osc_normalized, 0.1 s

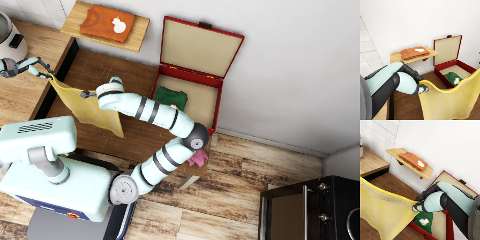R 377 -72 1242, 0 25 -97, 100 0 0, 0, tips 13 34 106, 19 45 106, 2 40 106. L 377 159 1243, 0 -64 -76, -100 0 0, 0, tips 13 -32 105, 19 -45 106, 3 -42 105. Base. Camera -6 -322 2036, 40 -2 -92, 23 -97 12

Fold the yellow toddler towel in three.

[0.003, -0.001, 0.000, 0.000, 0.000, 0.000, 1.00, 0.000, 0.000, 0.000, 0.000, 0.000, 0.000, 0.000, 0.000, 0.000, 0.000, -0.004, -0.004, 0.000, 0.000, 0.000, 1.00, 0.000, 0.000, 0.000, 0.000, 0.000, 0.000, 0.000, 0.000, 0.000, 0.000, 0.000, 0.000]
